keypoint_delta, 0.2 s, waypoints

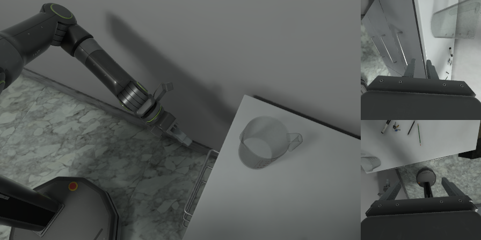R -22 453 -103, 0 100 0, -52 0 -85, 110. L 17 926 323, 67 65 -36, 46 -74 -49, 28. Camera 1219, 1 92 39, 100 -1 0

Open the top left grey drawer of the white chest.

R500500500 L500547478499513514488509508
